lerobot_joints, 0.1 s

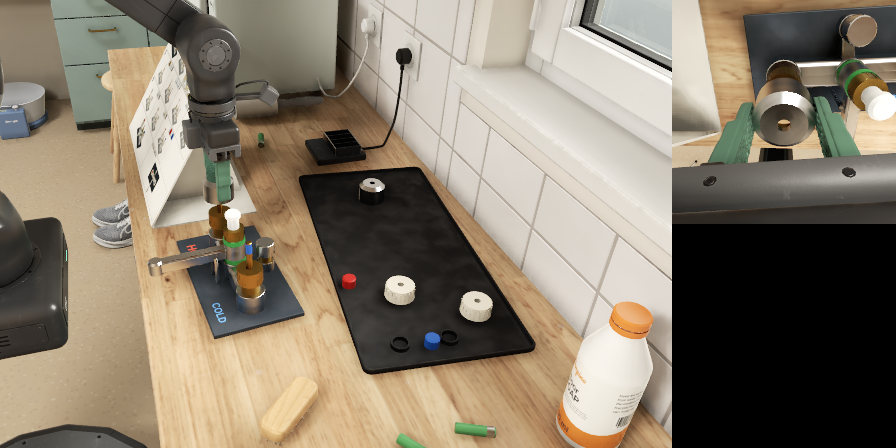R joints -7 23 107 0 50 0, 428 -22 134, 0 0 -100, 12 -99 0, 48. Torso joints 542. Base. Camera 299 -918 670, 29 78 -56, 95 -32 4
{"j1.pos": -6.8, "j2.pos": 22.6, "j3.pos": 107.5, "j4.pos": 0.0, "j5.pos": 50.1, "j6.pos": 0.2, "grip.pos": 44, "t1.pos": 541.6, "forward.pos": 0.0, "left.pos": 0.0, "turn_left.pos": 0.0}

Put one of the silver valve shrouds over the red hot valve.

{"j1.pos": -6.9, "j2.pos": 23.8, "j3.pos": 108.2, "j4.pos": 0.0, "j5.pos": 48.1, "j6.pos": 0.3, "grip.pos": 35, "t1.pos": 541.7, "forward.pos": 0.1, "left.pos": 0.1, "turn_left.pos": 0.0}
